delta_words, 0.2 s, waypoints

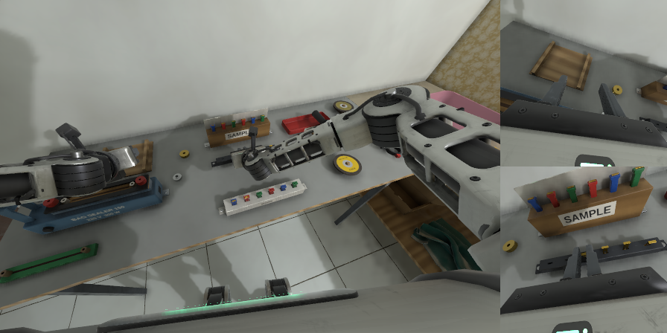R -29 464 440, -25 55 80, 95 -1 31, 11. L -372 362 323, -35 57 74, 91 0 43, 60. Base. Head -6 52. Camera 516, 0 79 62, 100 0 0

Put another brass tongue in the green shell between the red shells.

R right 6 up 25 near 16 tipaway 0 close 11 L right 0 B500500500
